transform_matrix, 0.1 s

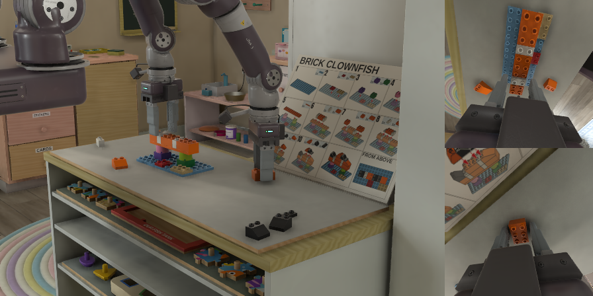R 539 -228 25, 0 0 -100, -45 -89 0, 46. L 443 39 96, 0 0 -100, -100 -4 0, 46. Base. Camera -455 -1345 472, 60 76 -25, 79 -62 -1
right matrix: 0.894 -0.447 -0.002 0.539 -0.447 -0.894 0.003 -0.228 -0.003 -0.001 -1.000 0.025; gripper: 0.046
left matrix: 0.041 -0.999 0.001 0.443 -0.999 -0.041 0.004 0.039 -0.004 -0.002 -1.000 0.096; gripper: 0.046
base: 0.000 0.000 0.000

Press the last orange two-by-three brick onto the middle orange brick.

right matrix: 0.894 -0.447 -0.004 0.539 -0.447 -0.894 0.004 -0.228 -0.005 -0.001 -1.000 0.025; gripper: 0.000
left matrix: 0.041 -0.999 0.001 0.443 -0.999 -0.041 0.004 0.039 -0.004 -0.001 -1.000 0.095
